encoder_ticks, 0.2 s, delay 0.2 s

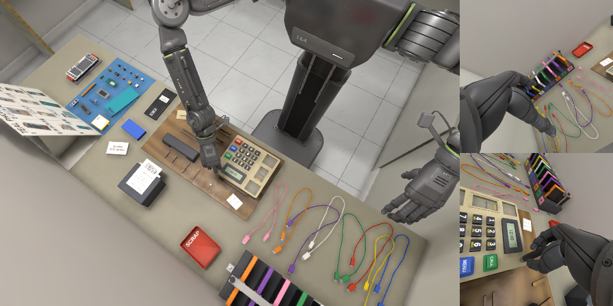R joints 95 33 -136 95 57 -12 43, 528 -110 916, 0 0 -100, 66 75 -1, 18, tips 12 24 104, 20 55 105, 6 55 105, -8 34 55, -18 32 50. L joints 129 89 -109 131 79 -78 43, 424 332 1208, 0 0 -100, -100 0 0, 81, tips 13 10 103, 18 -89 104, 3 -90 105, -11 -90 102, -24 -88 86. Torso joints 830. Base. Camera 711 111 1738, -28 -23 -93, -58 81 -3
3134,2421,497,3131,2692,1907,2542,18,12,24,104,20,55,105,6,55,105,-8,34,55,-18,32,50,3521,3059,809,3536,2948,1165,2539,81,13,10,103,18,-89,104,3,-90,105,-11,-90,102,-24,-88,86,830,0,0,2048

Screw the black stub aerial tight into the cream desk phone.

3090,2445,566,3080,3196,1887,1899,17,12,25,104,20,54,105,6,54,105,-8,34,55,-18,32,50,3518,3059,809,3537,2946,1166,2540,81,13,10,103,18,-89,104,3,-90,105,-11,-90,102,-24,-88,86,830,0,0,2048
